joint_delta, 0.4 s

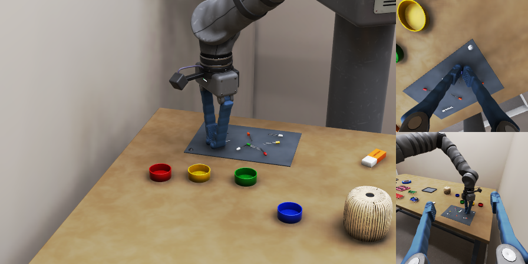R joints 40 60 -45 136 124 -31 135, 383 -20 1138, 12 99 -7, 97 -11 20, 124. L joints -63 135 36 112 -99 61 52, 471 291 865, 0 0 -100, 23 -97 0, 3. Camera 791 1446 1487, -21 -87 -45, -97 24 -1

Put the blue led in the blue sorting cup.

L508498500503504505496510
